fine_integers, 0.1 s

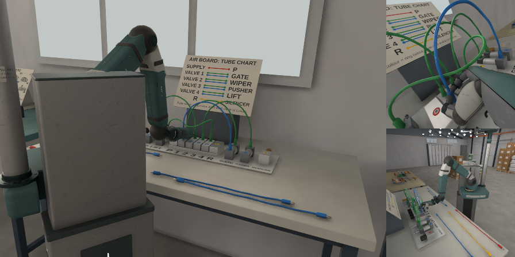R 326 -509 70, 81 -39 -45, -44 -90 -1, 1, tips 18 35 105, 19 57 108, 6 45 62. Base. Camera -801 168 502, 80 -52 -29, -54 -84 4
32615,-50922,6997,24252,-5671,15037,103,1799,3531,10512,1858,5740,10826,647,4528,6225,0,0,0

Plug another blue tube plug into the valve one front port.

32602,-50913,6654,24339,-5725,14957,46,2009,5233,9586,2219,3948,9677,650,4530,6215,5,-1,-2
